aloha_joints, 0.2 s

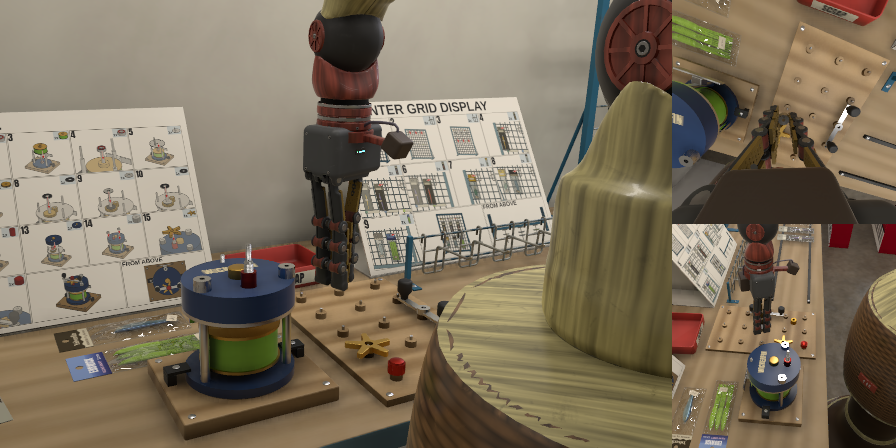R joints 38 5 40 108 1 26 -22, 373 -264 100, 1 0 -100, -30 -95 -1, 15. Torso joints 269. Camera 84 472 385, 36 -89 -28, -93 -38 2
[0.665, 0.086, 0.702, 1.892, 0.021, 0.455, -0.380, 0.11, 0.269]

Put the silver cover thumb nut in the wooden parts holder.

[0.683, 0.120, 0.727, 1.881, 0.012, 0.406, -0.021, 0.07, 0.269]
